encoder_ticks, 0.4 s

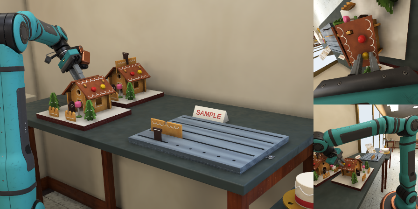R joints -53 4 98 -31 103 39, 477 366 129, 16 -62 -77, -18 75 -64, 20. Camera -232 -1210 474, 55 79 -27, 81 -58 -4
1445,2089,3169,1698,3218,2489,20

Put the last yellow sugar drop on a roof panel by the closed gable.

1451,2086,3181,1697,3207,2490,19
